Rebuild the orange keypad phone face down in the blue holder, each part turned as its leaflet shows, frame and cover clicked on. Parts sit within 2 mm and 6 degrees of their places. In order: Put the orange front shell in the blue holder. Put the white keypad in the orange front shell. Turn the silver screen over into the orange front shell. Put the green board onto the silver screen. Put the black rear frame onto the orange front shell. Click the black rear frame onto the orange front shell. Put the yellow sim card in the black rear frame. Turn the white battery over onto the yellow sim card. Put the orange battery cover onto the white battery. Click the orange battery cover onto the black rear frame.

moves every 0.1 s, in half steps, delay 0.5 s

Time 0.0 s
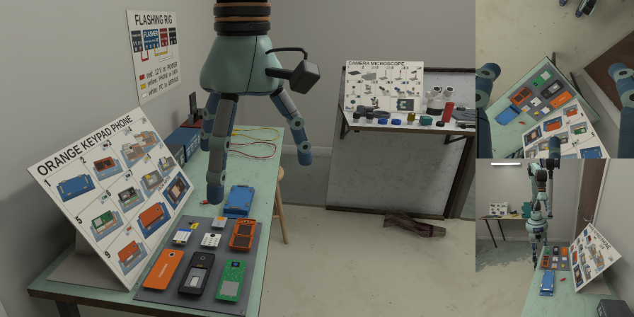C523 R505536340500600500401500484142t500418647i571541647m429541647e523451259

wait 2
B501498502
B502495505
B503492508
B504490510
B506488512
B507485515
B507483517
B508481519
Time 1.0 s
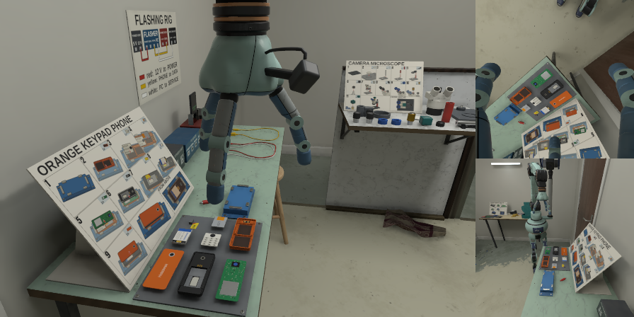C523 R505536341500600500401500483142t500418647i571541647m429541647e524451259

B509479521
B511477524
B512475526
B512473527
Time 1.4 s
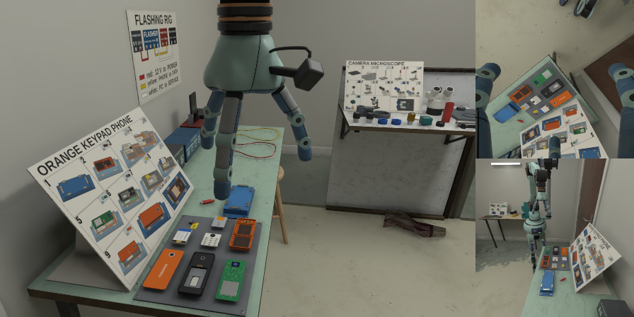C523 R506536343500600500402500479142t500418647i571541647m429541647e528451262

B513471529
B513470530
B514469532
B515467534
